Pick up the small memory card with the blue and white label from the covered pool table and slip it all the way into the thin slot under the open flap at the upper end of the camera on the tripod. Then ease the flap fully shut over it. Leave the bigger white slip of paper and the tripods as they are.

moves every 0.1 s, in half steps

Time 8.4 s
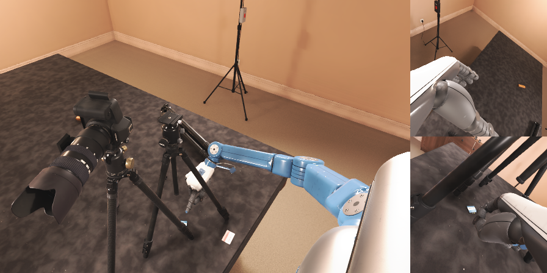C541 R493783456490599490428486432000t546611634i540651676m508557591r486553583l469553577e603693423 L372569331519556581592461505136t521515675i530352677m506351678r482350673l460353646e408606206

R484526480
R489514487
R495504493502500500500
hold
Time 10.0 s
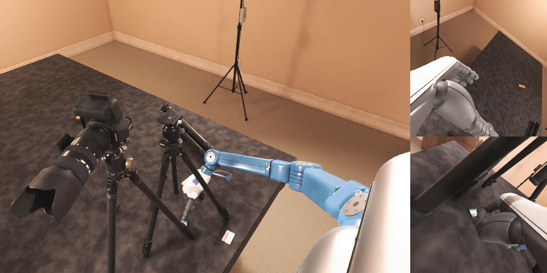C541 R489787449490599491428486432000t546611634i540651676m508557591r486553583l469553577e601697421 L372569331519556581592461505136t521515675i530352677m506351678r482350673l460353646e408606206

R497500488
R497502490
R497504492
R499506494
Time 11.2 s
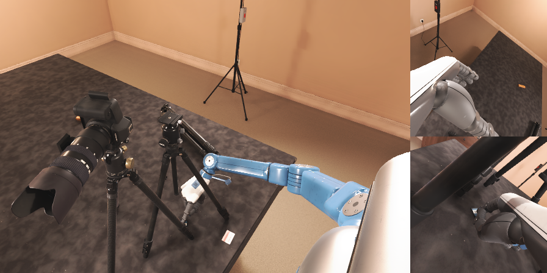C541 R488792447490599491428486432000t546611634i540651676m508557591r486553583l469553577e599699419 L372569331519556581592461505136t521515675i530352677m506351678r482350673l460353646e408606206

R502496498i501505497
Ri501505496
Ri501506495
Ri500505497
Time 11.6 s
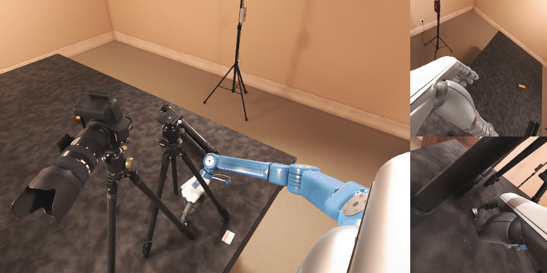C541 R488792447490599491428486432000t546611634i541655672m508557591r486553583l469553577e599699419 L372569331519556581592461505136t521515675i530352677m506351678r482350673l460353646e408606206

Ri500502499
hold
Ri500498500
R508498505
R515500514
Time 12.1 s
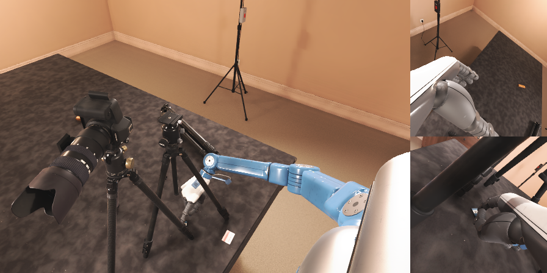C541 R488791447490599491428486432000t546611634i541656672m508557591r486553583l469553577e600699419 L372569331519556581592461505136t521515675i530352677m506351678r482350673l460353646e408606206

R522500520
R528500525
R531500529
R535498534
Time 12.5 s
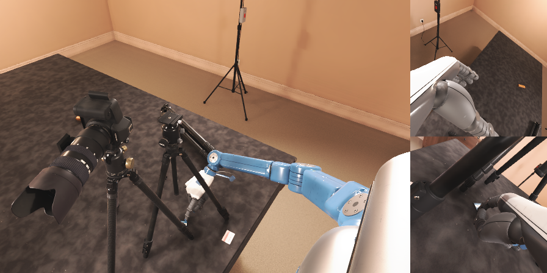C541 R494792453490599491428486432000t546611634i541656672m508557591r486553583l469553577e601698420 L372569331519556581592461505136t521515675i530352677m506351678r482350673l460353646e408606206

R534498536
R536498536
R534500536
R536500536500500498500
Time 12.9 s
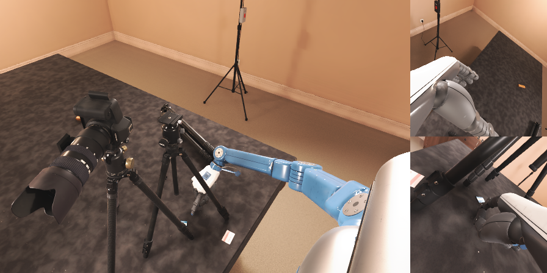C541 R501792460489599491428486432000t546611634i541656672m508557591r486553583l469553577e601697421 L372569331519556581592461505136t521515675i530352677m506351678r482350673l460353646e408606206

R536500536
R534498536
R534498536
R535500534
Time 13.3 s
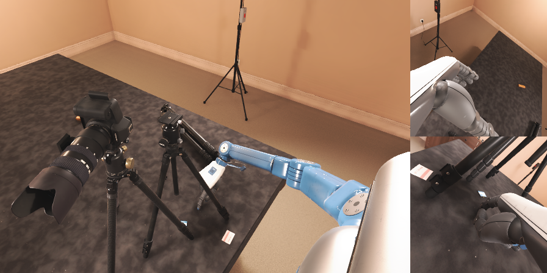C541 R509793470489599490428485432000t546611634i541656672m508557591r486553583l469553577e599696422 L372569331519556581592461505136t521515675i530352677m506351678r482350673l460353646e408606206

R535500534
R535498534
R531496531
R528498525
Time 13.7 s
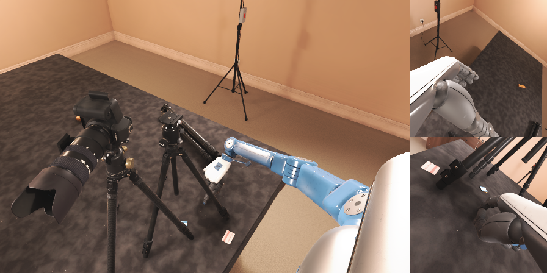C541 R516793478489599490428485432000t546611634i541656672m508557591r486553583l469553577e595694423 L372569331519556581592461505136t521515675i530352677m506351678r482350673l460353646e408606206

R520498518
R517500514
R509498507
hold
